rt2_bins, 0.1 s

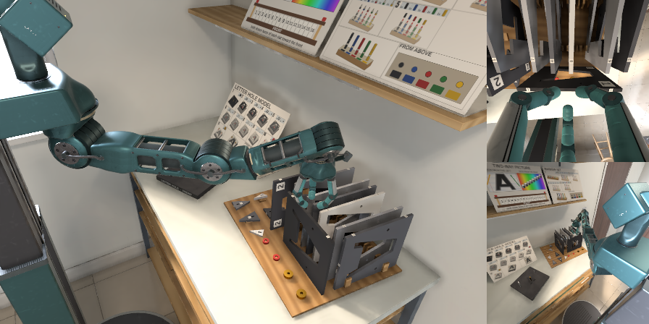R 585 -315 1105, 0 0 -100, -60 -80 0, 29, tips 0 -23 152, 20 12 152, -20 12 152. Base. Camera 45 -846 1713, 43 72 -55, 86 -51 1

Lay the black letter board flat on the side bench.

0 128 128 128 128 128 128 204 128 128 128 128 128 128 128 128 128 128 128 128
